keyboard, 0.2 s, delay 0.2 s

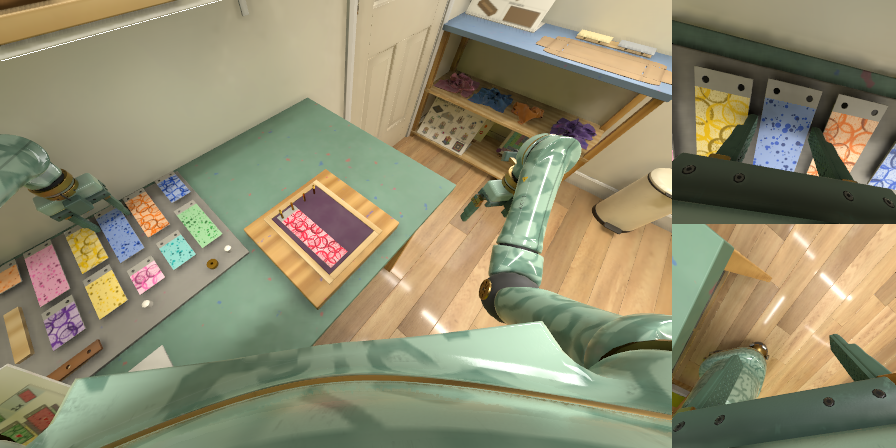R 415 518 343, 0 100 0, 99 0 11, 110. L -606 507 321, 0 100 0, 70 0 72, 65. Base. Camera 533, 0 86 52, 100 0 0

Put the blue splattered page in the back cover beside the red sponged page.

L> d1 r2 x18
